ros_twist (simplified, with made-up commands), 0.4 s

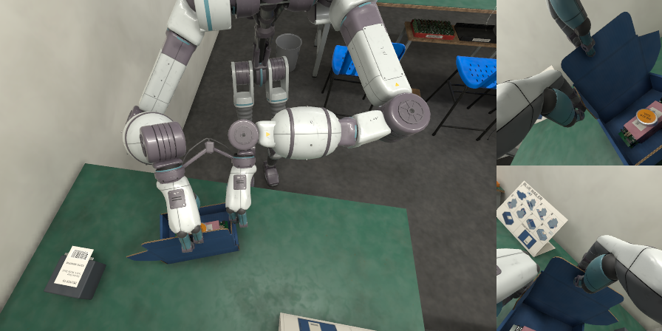R 703 -310 283, 21 1 -98, 98 5 21, 0, tips 21 50 152, 28 67 154, 5 67 154. L 643 -199 192, 25 -3 -97, -96 14 -25, 0, tips 21 -51 152, 30 -64 155, 6 -62 153. Base. Camera 897 -195 930, -50 6 -86, 15 99 -2

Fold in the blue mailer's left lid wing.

right_twist: {linear: {x: 0.000, y: 0.000, z: 0.000}, angular: {x: 0.00, y: 0.00, z: 0.00}}
right_gripper: {position: 0.000}
right_thumb: {thumb_x: 0.000, thumb_y: 0.000, thumb_z: 0.000}
right_index: {index_x: 0.000, index_y: 0.000, index_z: 0.000}
right_middle: {middle_x: 0.000, middle_y: 0.000, middle_z: 0.000}
left_twist: {linear: {x: -0.018, y: -0.044, z: -0.008}, angular: {x: -0.04, y: -0.34, z: 0.13}}
left_gripper: {position: 0.000}
left_thumb: {thumb_x: 0.004, thumb_y: -0.029, thumb_z: -0.014}
left_index: {index_x: -0.002, index_y: 0.015, index_z: -0.009}
left_middle: {middle_x: 0.001, middle_y: 0.009, middle_z: -0.006}
cmd_vel: {linear: {x: 0.000, y: 0.000}, angular: {z: 0.000}}
